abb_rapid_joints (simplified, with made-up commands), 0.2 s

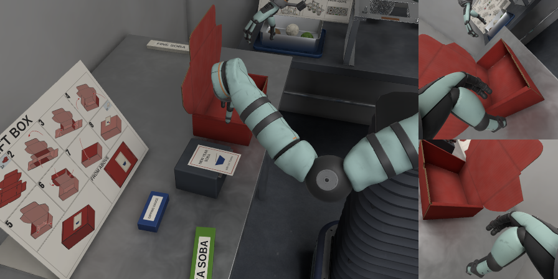R joints 49 70 -38 98 96 -67 19, 552 -290 943, 0 0 -100, 84 55 0, 65, tips 13 0 104, 18 78 105, 3 78 105. L joints 52 29 -22 85 96 -96 -7, 563 97 926, 8 -3 -100, -30 95 -5, 47, tips 13 -10 105, 18 -69 106, 3 -69 106. Torso joints 245. Base. Camera 366 887 1556, 22 -71 -67, -96 -29 -1
T_ROB_R: MoveAbsJ [49.4,69.7,-37.9,98.2,96.3,-67.1,19.4], v10, fine, tool0;
T_ROB_R: g_MoveTo 65.1;
T_ROB_R: Set_thumb [12.8,0.2,104.5];
T_ROB_R: Set_index [17.7,78.0,105.0];
T_ROB_R: Set_middle [3.0,77.8,105.0];
T_ROB_L: MoveAbsJ [52.5,29.5,-21.8,85.4,95.8,-95.9,-7.0], v10, fine, tool0;
T_ROB_L: g_MoveTo 47.2;
T_ROB_L: Set_thumb [12.8,-9.6,104.6];
T_ROB_L: Set_index [17.7,-69.4,105.6];
T_ROB_L: Set_middle [3.1,-69.5,105.5];
Set_torso [244.5];
Set_base [0.0,0.0,0.0];

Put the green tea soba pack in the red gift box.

T_ROB_R: MoveAbsJ [49.3,69.6,-37.8,98.1,96.5,-67.0,19.2], v10, fine, tool0;
T_ROB_R: g_MoveTo 65.4;
T_ROB_R: Set_thumb [13.2,0.5,104.5];
T_ROB_R: Set_index [17.7,77.3,104.9];
T_ROB_R: Set_middle [3.1,78.0,105.0];
T_ROB_L: MoveAbsJ [47.5,33.3,-18.8,91.6,92.1,-95.2,0.8], v200, fine, tool0;
T_ROB_L: g_MoveTo 65.5;
T_ROB_L: Set_thumb [12.9,-0.2,104.5];
T_ROB_L: Set_index [17.7,-78.2,105.5];
T_ROB_L: Set_middle [3.2,-78.7,105.5];
